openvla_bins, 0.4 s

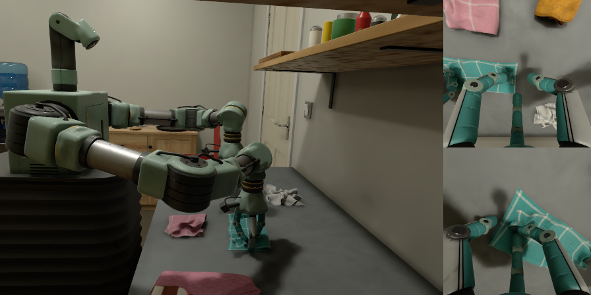R 78 262 860, -4 98 21, -3 -21 98, 28, tips 0 -47 147, 9 5 146, -8 5 147. L 30 126 1042, -4 98 20, -57 -19 80, 40, tips 0 28 146, 24 -14 147, -24 -14 147. Base. Camera 443, 4 -98 -20

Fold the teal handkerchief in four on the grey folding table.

129 129 128 128 128 128 51 128 128 128 128 128 128 128 128 128 128 128 128 128 128 128 72 128 128 128 128 128 128 128 128 128 128 128 128
